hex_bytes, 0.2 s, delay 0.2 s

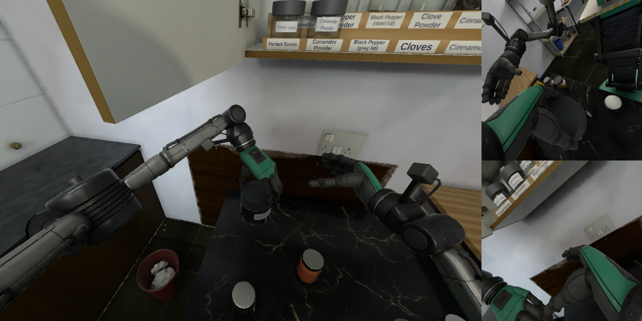R 204 295 363, -79 26 56, 56 -6 83, 96, tips 15 -12 123, 21 106 124, 4 106 126, -13 107 122, -28 104 102. L 45 388 369, 0 100 0, -74 0 67, 85, tips 15 5 125, 22 -94 125, 4 -95 125, -13 -90 121, -28 -89 109. Base. Head 0 36. Camera 1469, 0 59 81, 100 0 0

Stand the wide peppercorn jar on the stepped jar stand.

6656FC9668AB7FE80400080080080080080080080080080080080080080080080080080080080080080046880780D80C800800800800800800800800800800800800800800800800800
